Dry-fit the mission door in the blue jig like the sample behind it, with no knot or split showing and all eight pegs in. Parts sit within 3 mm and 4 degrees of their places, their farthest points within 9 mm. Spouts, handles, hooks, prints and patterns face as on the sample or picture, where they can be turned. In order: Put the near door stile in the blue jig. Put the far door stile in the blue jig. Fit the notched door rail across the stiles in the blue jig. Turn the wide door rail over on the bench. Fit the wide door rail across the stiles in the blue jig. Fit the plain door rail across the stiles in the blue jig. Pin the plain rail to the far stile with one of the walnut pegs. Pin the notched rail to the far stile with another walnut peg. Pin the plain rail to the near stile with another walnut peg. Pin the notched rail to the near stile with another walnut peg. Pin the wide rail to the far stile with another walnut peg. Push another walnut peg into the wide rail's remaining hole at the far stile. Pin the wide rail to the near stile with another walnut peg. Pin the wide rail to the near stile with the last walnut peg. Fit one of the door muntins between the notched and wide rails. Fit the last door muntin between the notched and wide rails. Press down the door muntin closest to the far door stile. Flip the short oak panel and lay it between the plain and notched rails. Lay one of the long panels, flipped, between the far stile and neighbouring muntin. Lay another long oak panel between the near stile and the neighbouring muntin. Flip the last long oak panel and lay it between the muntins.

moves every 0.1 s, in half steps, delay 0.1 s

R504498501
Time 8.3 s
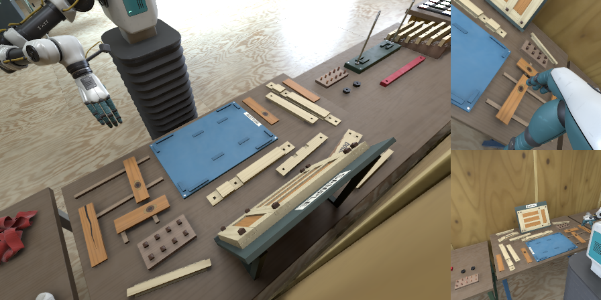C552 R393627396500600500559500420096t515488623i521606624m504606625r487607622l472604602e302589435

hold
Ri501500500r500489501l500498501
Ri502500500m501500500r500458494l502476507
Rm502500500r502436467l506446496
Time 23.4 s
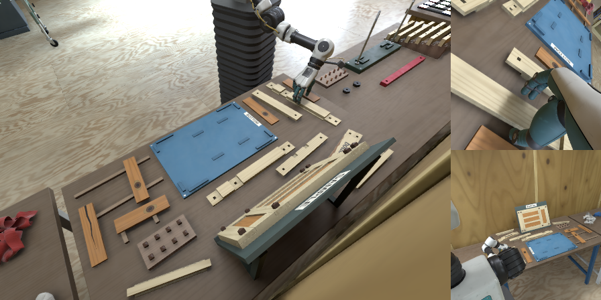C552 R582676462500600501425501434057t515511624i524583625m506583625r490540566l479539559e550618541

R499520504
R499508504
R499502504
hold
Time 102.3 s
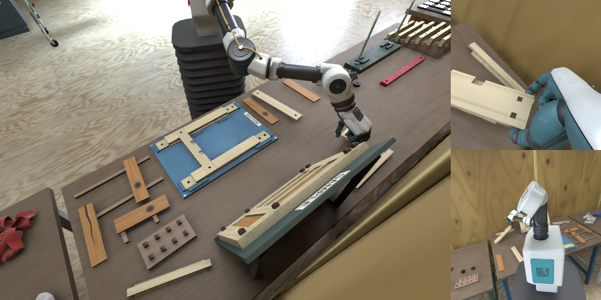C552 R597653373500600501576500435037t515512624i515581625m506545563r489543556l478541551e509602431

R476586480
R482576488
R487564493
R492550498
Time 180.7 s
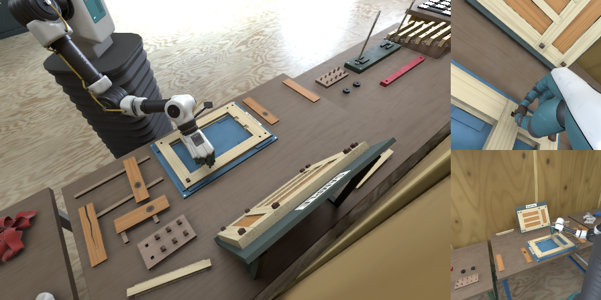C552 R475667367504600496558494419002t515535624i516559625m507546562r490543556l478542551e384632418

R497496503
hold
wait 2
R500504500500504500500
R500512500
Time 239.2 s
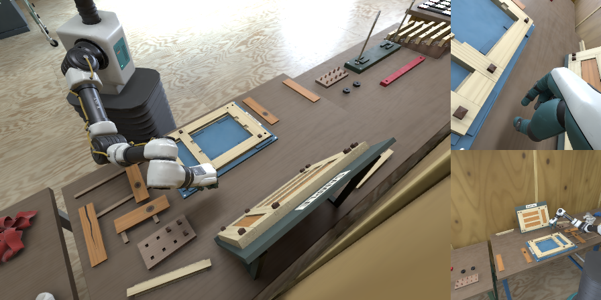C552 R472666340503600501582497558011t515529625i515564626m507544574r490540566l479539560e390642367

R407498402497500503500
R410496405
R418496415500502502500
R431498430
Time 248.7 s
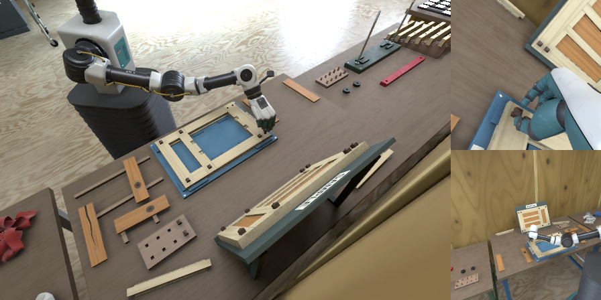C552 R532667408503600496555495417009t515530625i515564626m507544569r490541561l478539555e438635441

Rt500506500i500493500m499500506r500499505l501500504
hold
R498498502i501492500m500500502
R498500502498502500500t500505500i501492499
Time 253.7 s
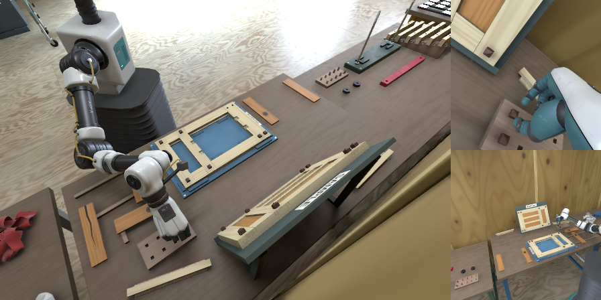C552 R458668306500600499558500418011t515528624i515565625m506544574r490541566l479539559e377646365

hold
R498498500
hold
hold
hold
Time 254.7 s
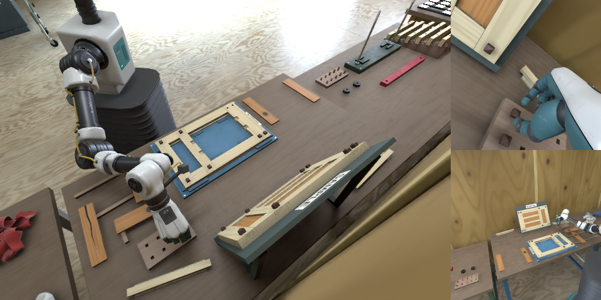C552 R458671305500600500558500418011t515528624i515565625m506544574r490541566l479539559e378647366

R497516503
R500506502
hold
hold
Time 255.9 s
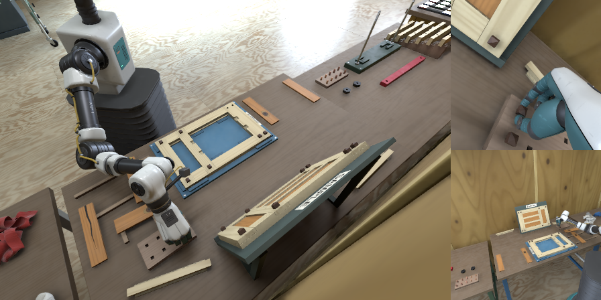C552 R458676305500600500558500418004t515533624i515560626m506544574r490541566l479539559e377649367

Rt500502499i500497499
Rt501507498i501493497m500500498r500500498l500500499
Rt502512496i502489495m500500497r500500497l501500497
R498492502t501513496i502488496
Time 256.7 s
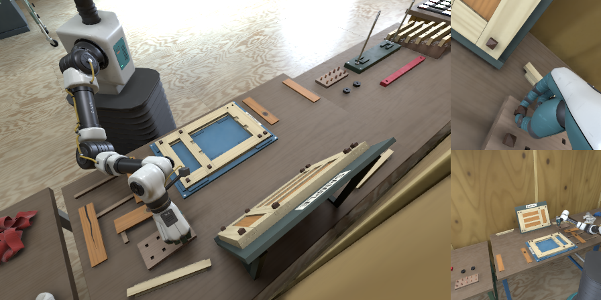C552 R458674305500600500558501418002t515534624i516558625m506544570r490540562l479539556e378648367

R498454502m500500497l500500498
R497450503m500500497r500500497l500501498
R499454504
R497470503m500500497r499501498l500501498
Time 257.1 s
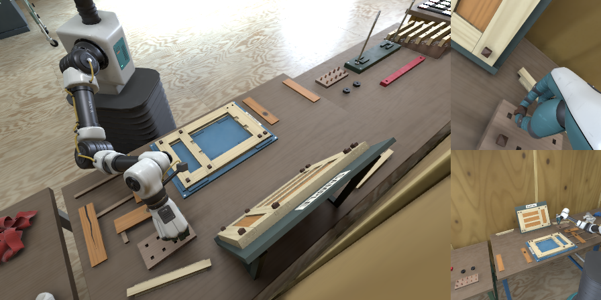C552 R458667305500600500558500418002t515534624i516558625m506544567r491540559l479540553e378645365

R498482502
hold
Rm500501498r500501499l500501499
hold
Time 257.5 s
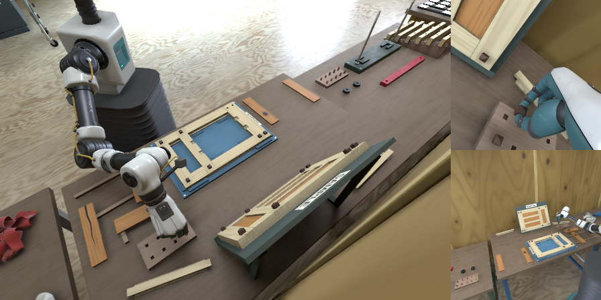C552 R458663305500600500558500418002t515534624i516558625m506544564r490541557l478541551e379644365

B499500501
Rr500501499 B492502508
B479504520
B464507534
B451509545
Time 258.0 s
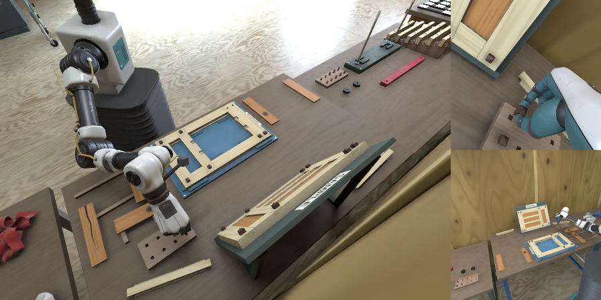C552 R460664308499600501560501420002t515534624i516558625m506545563r490542556l478542551e378644366

B443511552
B441510555
B443510554
B452508546
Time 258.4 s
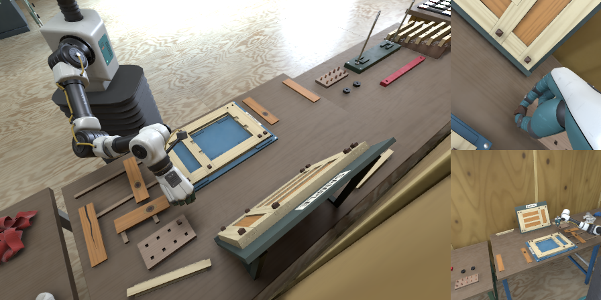C552 R460663332500600500571500429002t515534624i516558625m506545563r490542556l478542551e373644377

B464507535
B478504521
hold
hold
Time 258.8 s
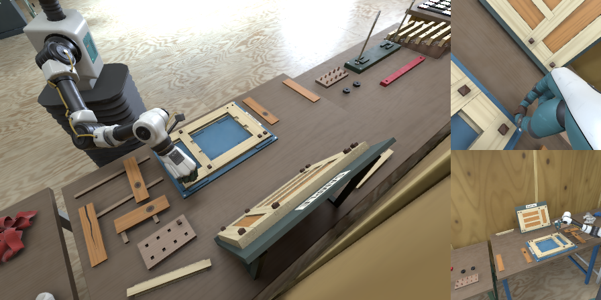C552 R460663349500600500578500437002t515534624i516558625m506545563r490542556l478542551e369644386

hold
hold
hold
hold
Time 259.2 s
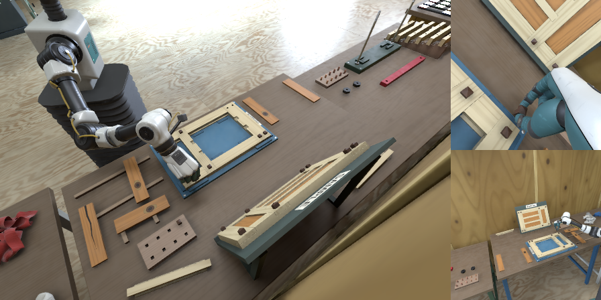C552 R462664349499600500578501437002t515534624i516558625m506545563r490542556l478542551e369644385

hold
hold
hold
hold
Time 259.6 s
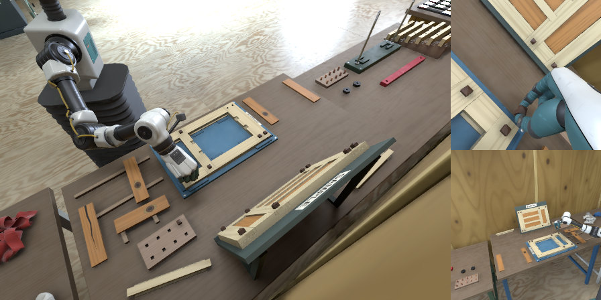C552 R461663349500600500578500437002t515534624i516558625m506545563r490542556l478542551e369644385

hold
R502494519
R509494541500502500500
R521496572498506500500
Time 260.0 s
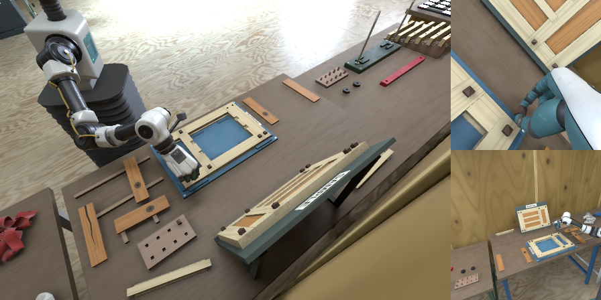C552 R461663351500600500578500437002t515534624i516558625m506545563r490542556l478542551e369644386

R528496598498508498500
R535496620498510498500
R537496629498510498500
R540496636498510500500
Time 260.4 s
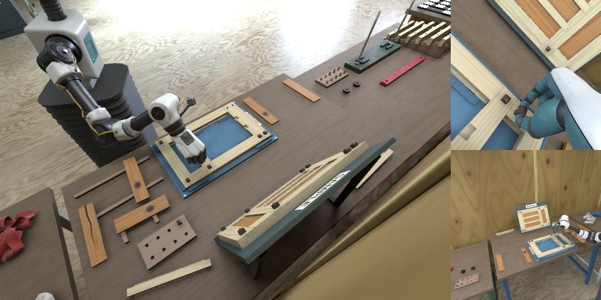C552 R467663370501600499574499433002t515534624i516558625m506545563r490542556l478542551e377652398

R540496636498510500500
R539496633498510500500
R538498635498510500500
R539496633498510500500
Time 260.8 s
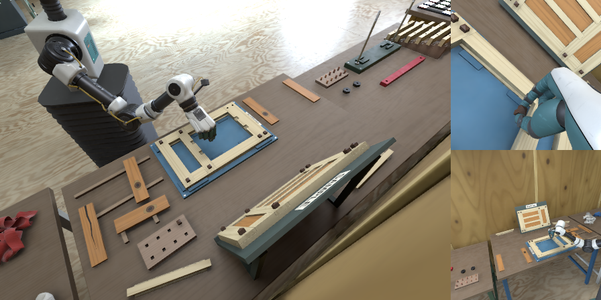C552 R475663397502600498569498428002t515534624i516558625m506545563r490542556l478542551e390659423

R540496634498512498500
R540496634498512498500
R539498633498510498500
R539496633498510500500
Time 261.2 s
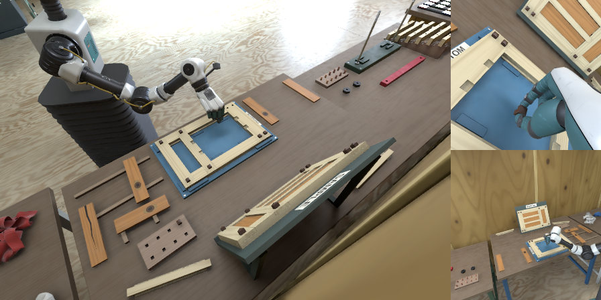C552 R484663423502600497563496423002t515534624i516558625m506545563r490542556l478542551e397656448

R535498628498508498500
R530498609498508498500
R522504585
R514512550500504500500
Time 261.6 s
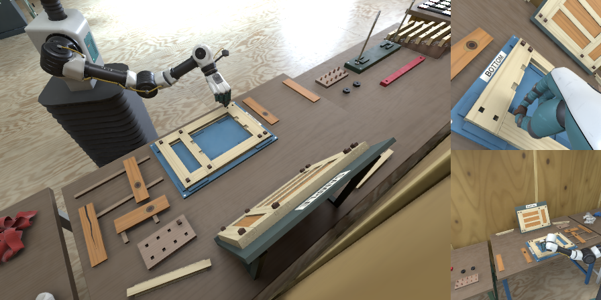C552 R490664447503600495559495419002t515534624i516558625m506545563r490542556l478542551e400649466

R504522521
R499518504
hold
hold
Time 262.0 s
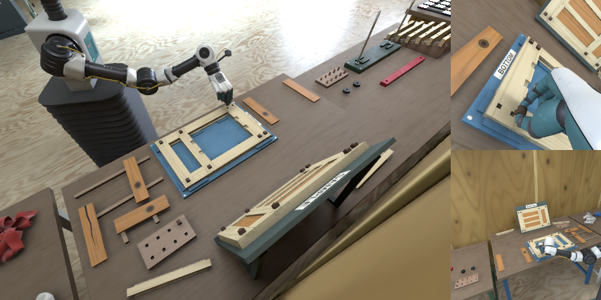C552 R492667451503600496558495418002t515534624i516558625m506545563r490542556l478542551e400647470

hold
R498502500500504500500
R498506500500506500500
R498508498500506500500
R498508500
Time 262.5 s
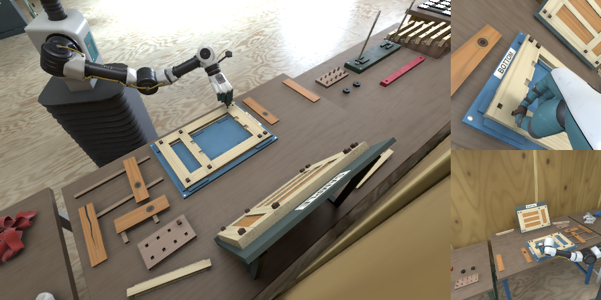C552 R492669451502600496555495417002t515534624i516558625m506545563r490542556l478542551e400647470

R496508499
R496508501
R498508502
R498508502
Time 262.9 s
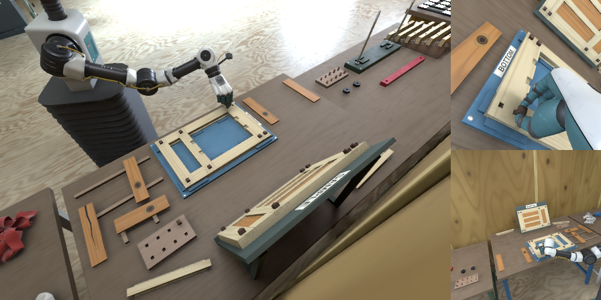C552 R492671450503600496555495417002t515534624i516558625m506545563r490542556l478542551e400647469

R498508502
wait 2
R498500502t501506498i501494498
R498494502t500499500i500499500
R498488502t500498500i500502500
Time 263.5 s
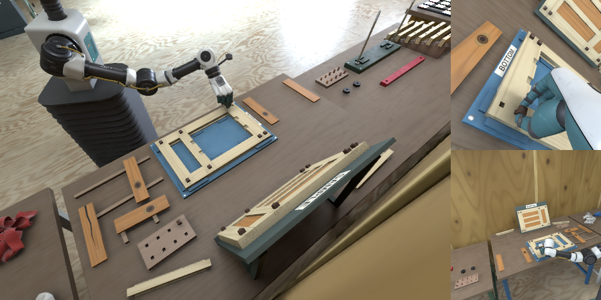C552 R492671450503600496555495417003t515534624i516558626m506545563r490542556l478542551e400648469

R496480501t500496500i499504500
R495474503
R495472503
R497480503t501500500i500502500m500500502r500498503l500499501
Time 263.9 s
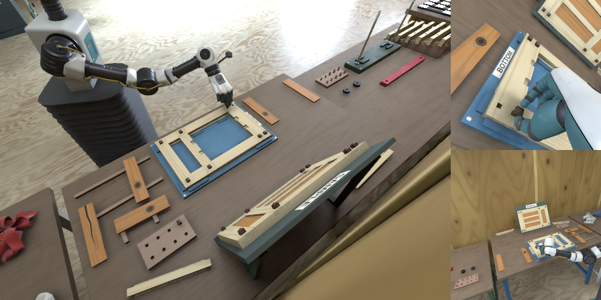C552 R492668450502600496555495417009t515530624i515562626m506545562r490542556l478542551e400647470

Rt500501500m500498507r500498506l501498505
Rm500499505r500499505l500499504
Rm500499507r500500503l500499503
Rm500500505r500500502l500500502
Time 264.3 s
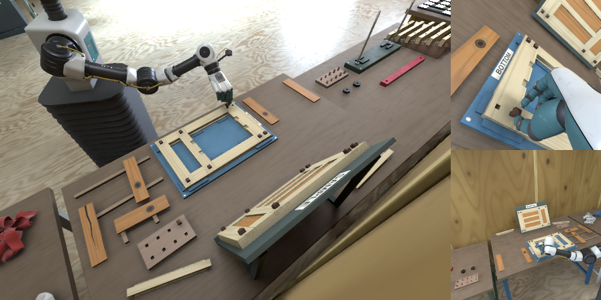C552 R492667451502600496555495417008t515531624i515564626m507544568r490541561l478540555e401646470

Rt500504500i500494500m500500506r500500505l501499505
R498498502
Rt500504500i500494500r500500503
Rt500504500i501494500
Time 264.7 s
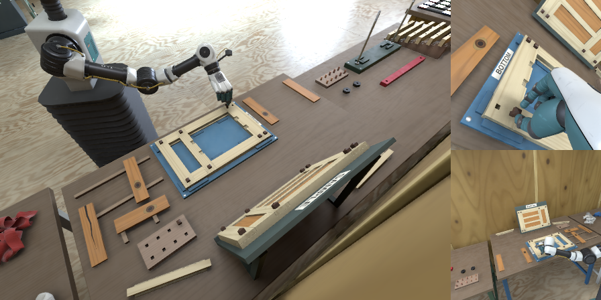C552 R492667451502600496555495417002t515534624i516559626m507544574r490541566l479539559e401646470

Rt500504500i501494500
Rt500504500i501494499
Rt500504500
Rt500504500
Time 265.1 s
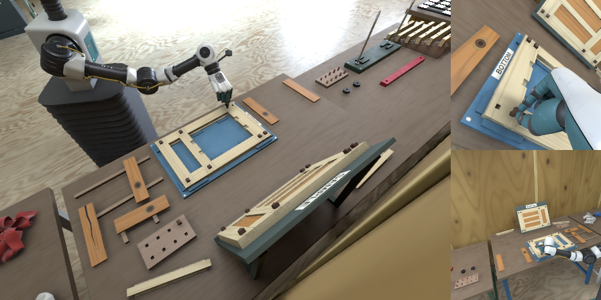C552 R492667451502600496555495417000t515538624i517552626m507544574r490541566l479539560e401646470

Rt500504500i500499500
Rt500502499i500498499
R498498502t501511496i502488496m500500498r500500498l500500498
Rt502514494i503485494m500500497r500500497l501500497
R498500502t501505499i501495499m500500497
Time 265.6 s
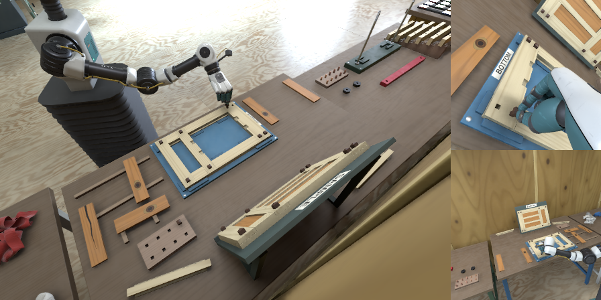C552 R492667451502600496555495417000t515540624i517552625m507544574r490540566l479539560e401646470

R500502502t500504499m500500497r500500497l501500497
R500506502t500503499i499496499m500500497r500500497
R498510500m500500497
R498516500t501514495i502486495r500501498l500501499
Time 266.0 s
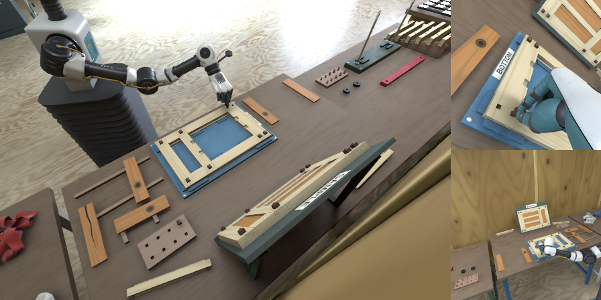C552 R492668451503600496555495417000t515540624i517551626m507544570r490540562l479539556e401646470

R496522501500502500500t503524489i505477488m500500498l500501499
R495526503t504527489i505476488m500500497r500501498l500501498
R495532503500500502500t503522492i503483492
R495536503t505529487i506473485m500501498r499501498l500501498
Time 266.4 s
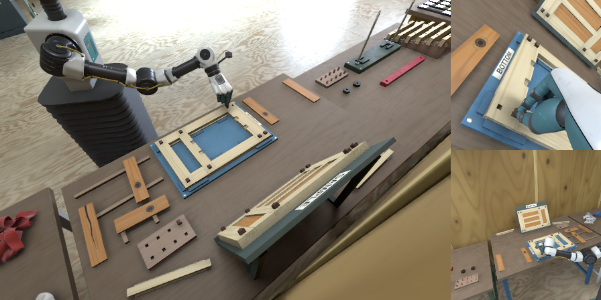C552 R492669450504600495554494416000t514540624i517549625m507544567r490541560l479540554e400647469

R493538503t504523490i505477489m500501498r499501498
R493536505t503517493i503482492m500500499
R491542504t503512496i502488495m500500501r500500501
R491546502t502508498i501492497m500499503l500499502
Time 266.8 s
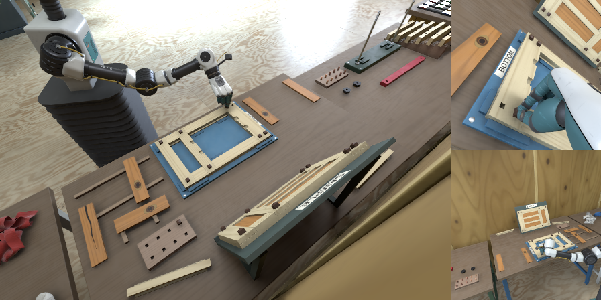C552 R492671450505600495554493416000t513542624i517550625m507545564r490542558l479541552e400648469

Rm500499504r500499503l500499503
hold
R491546502m500500502r500499502
Rm500500502l501500501
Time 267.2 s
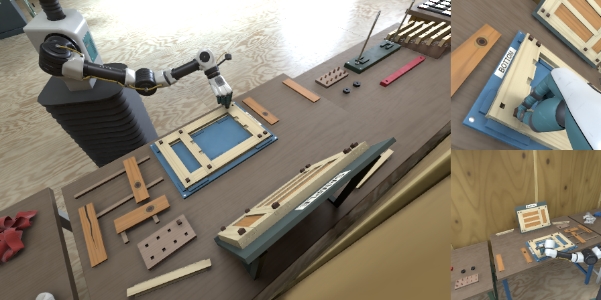C552 R492671450506600495554492416000t513541624i517551625m507543568r490541561l478540555e399648469

R491540502r500500501
R494506501501500504500t502503499i501497499m500500502r500500502l501500501
R495472497500500500500t502494500i499506500m500500503l500499502
R491462474t501488500i498512500m500500504r500499503l500499503
R481464445t501488500i498515501r500499503
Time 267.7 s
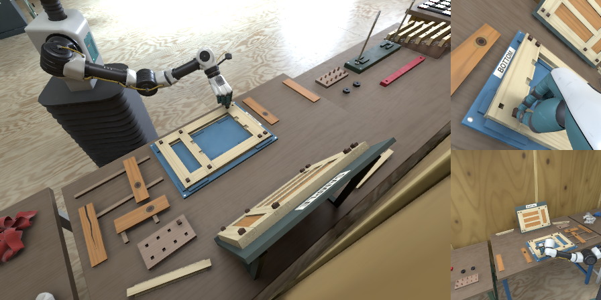C552 R492669450505600495554493416000t515539624i516553625m507543572r490541563l479539557e399649470

R468482411i499510500r500500502
R461492389502500500500r500500502l500500501
R460496375r500500501
R459498370502500502500
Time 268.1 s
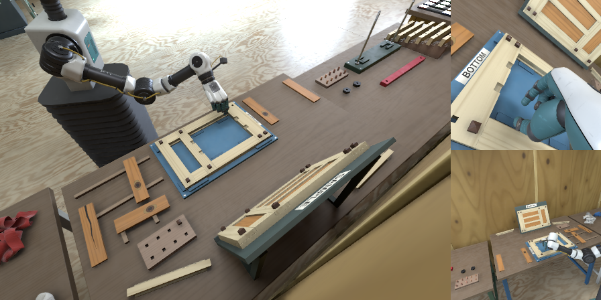C552 R486666431506600496554493416011t515529624i515565625m507543574r490540566l478539559e398654460

R459496370
R459496370502498502500
R457496368
R459496370
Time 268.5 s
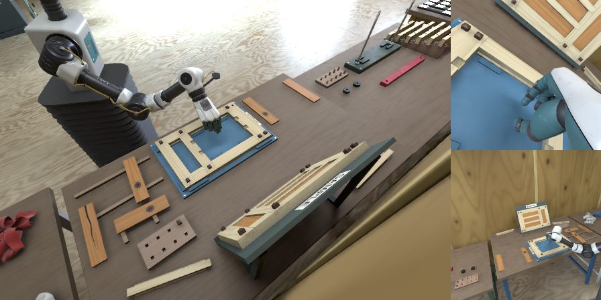C552 R479666405505600497555495417011t515528624i515565625m507543574r490540566l478539559e394659440

R457496368500500502500
R459496370502500502500
R459496370502498502500
R457496368
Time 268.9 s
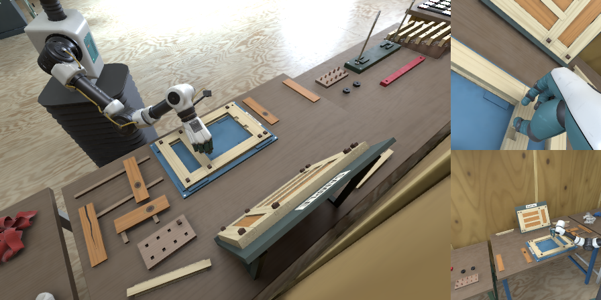C552 R471666379503600498556496417011t515528624i515565625m507543574r490540566l478539559e387658417

R457498370
R457496368502500502500
R457496368
R457496368
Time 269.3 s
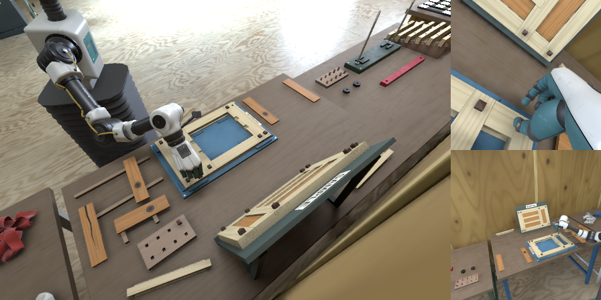C552 R463667352501600499556498417011t515528624i515565625m507543574r490540566l478539559e378651397

R456496372500498500500
R456494374
R459496387500498500500
R466498404
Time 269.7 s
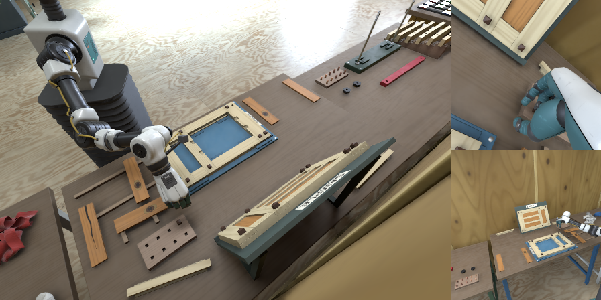C552 R455667326501600500557499418011t515528624i515565625m507543574r490540566l478539559e372641385

R476504440500500502500
R486508468
R494506490
hold
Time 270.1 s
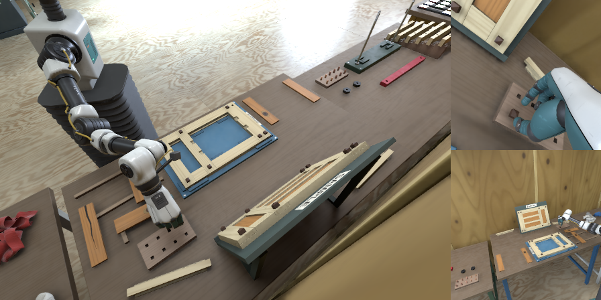C552 R452668314500600500558500418011t515528624i515565625m507543574r490540566l478539559e374635384

hold
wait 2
R497496505
hold
hold
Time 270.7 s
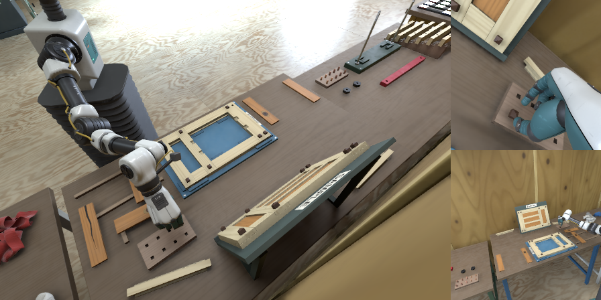C552 R452668314500600500557500418011t515528624i515565625m507543574r490540566l478539559e375635384

hold
R497506503
R495516503
R495524505
R495522503
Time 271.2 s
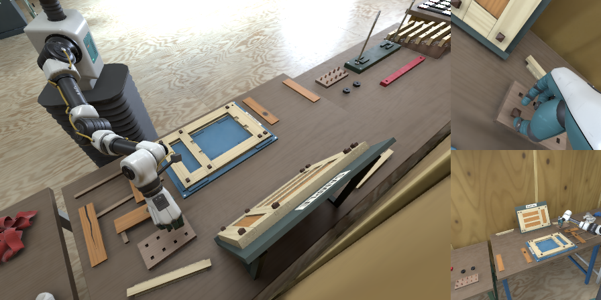C552 R451672314500600500557500418011t515528624i515565625m507543574r490540566l478539559e374637384

R497520503
R497516503
R497508503
R495500503
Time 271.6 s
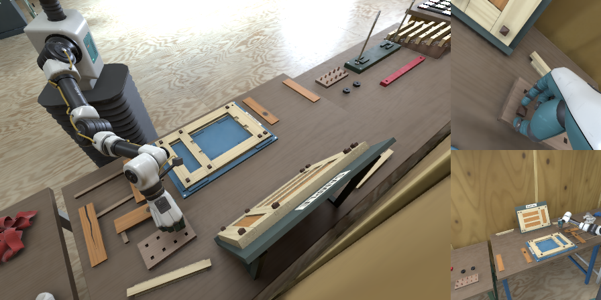C552 R452675314500600500558500418011t515528624i515565625m507543574r490540566l478539559e374638385

hold
hold
hold
Rt500505500i500495500
hold
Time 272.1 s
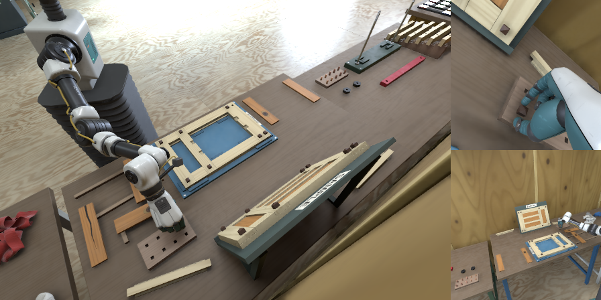C552 R451676314500600500557500418011t515528624i515565625m507543574r490540566l478539559e374638385

Rt500505500i501495500
Rt500505500i501495500
Rt500505500i501495500
Rt500502499i500497499
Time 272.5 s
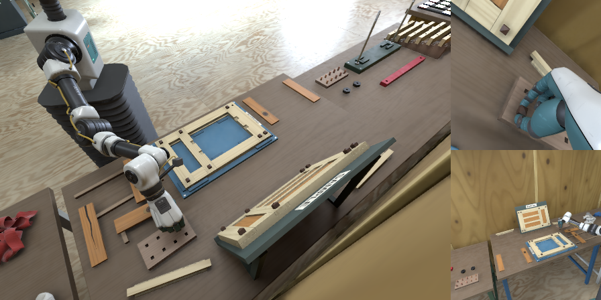C552 R451676314500600500557500418003t515533625i516560626m507543574r490540566l478539559e374638385

Rt501506497i501493497m500500499r500500498l501500499
Rt501511496i502489496m500500497r500500497l501500497
R497492503t501513496i502488496
R497484503m500500497r500500497
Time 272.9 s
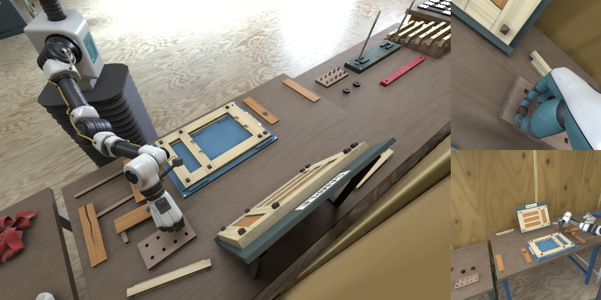C552 R451676314500600500557500418002t515534624i516558625m507544572r490540564l479539558e374638385

R497476503m500500497r500500497l501501497
R495470503m500500497
R497462505m500500497r500500497
R498448510m500500497r500500497l500500498
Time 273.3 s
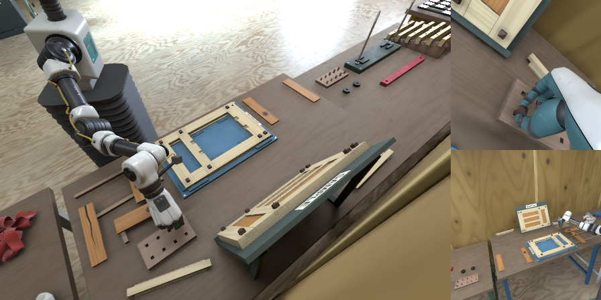C552 R451672314500600500557500418001t515535624i516559625m507544569r490540561l479540554e374637384

R504448528
R513460552m500500497r500501498l500500498
R525478581
R534490608m500500497r500501498l500501499
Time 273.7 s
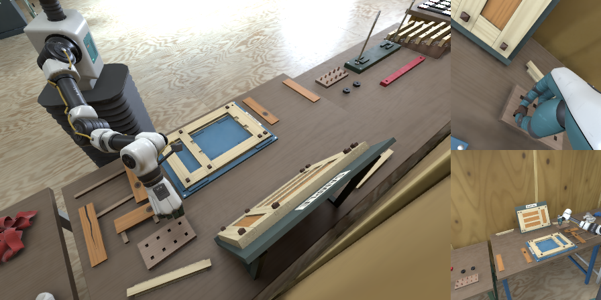C552 R454664321500600500557500418002t515535624i516559625m507544566r490540558l479540552e373636383

R541494623498500498500
R541498630
R540496627m500501499r499501499l500501499
R540496627
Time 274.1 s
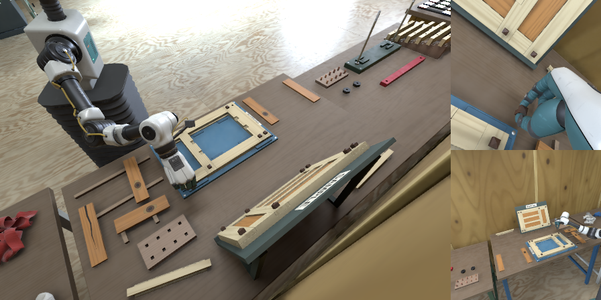C552 R462663345501600499557498418001t515535624i516559625m507544563r490541557l478541552e375645390

R541496630
R541496630498498500500t502511496r500502499
R541496630
R540496627
